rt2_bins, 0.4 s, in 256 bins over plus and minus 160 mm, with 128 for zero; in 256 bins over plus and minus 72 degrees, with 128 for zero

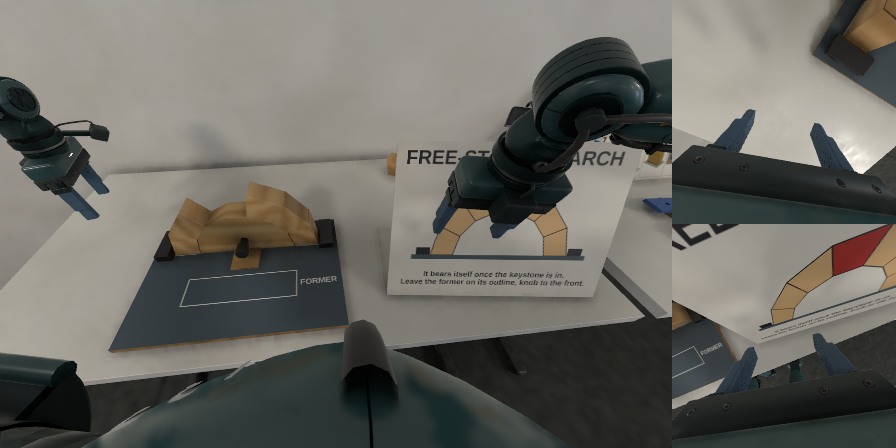R 385 -171 181, 20 1 -98, -1 -100 -1, 78. L 463 569 107, 1 1 -100, -89 -45 -1, 78. Base. Camera 110 8 453, 69 7 -72, 9 -100 0

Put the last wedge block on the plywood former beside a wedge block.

0 128 128 128 128 128 128 73 128 128 128 128 128 128 74 137 102 106
